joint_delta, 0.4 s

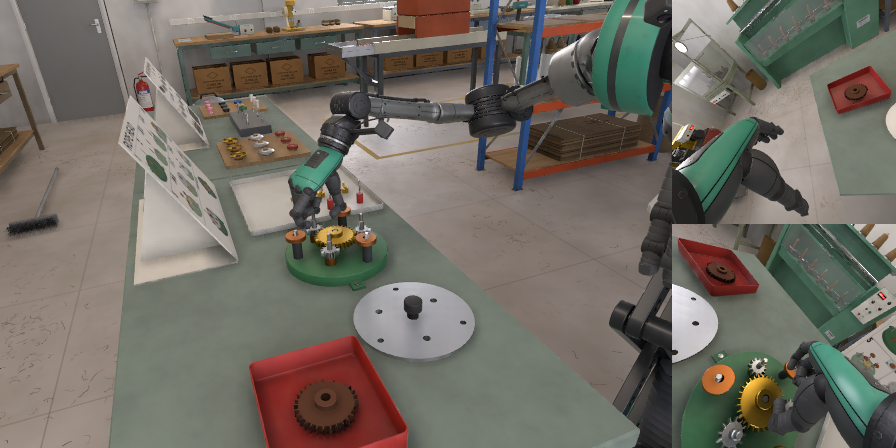R joints -9 58 32 96 71 -67 -14, 448 -536 78, 1 3 -100, 100 5 1, 29, tips 16 17 107, 16 77 108, 6 44 74, -10 40 66, -22 39 59. L joints 105 29 -78 115 65 -97 82, 460 1 264, 0 0 -100, -100 0 0, 96, tips 15 12 123, 21 -106 124, 4 -106 125, -13 -107 122, -28 -104 102. Torso joints 235. Camera 891 87 468, -54 -71 -46, -77 63 -6

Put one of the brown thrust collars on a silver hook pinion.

R633575353411515533517501t500499500i500500500m500500500r500500500l501500500 L500500500500500500501500
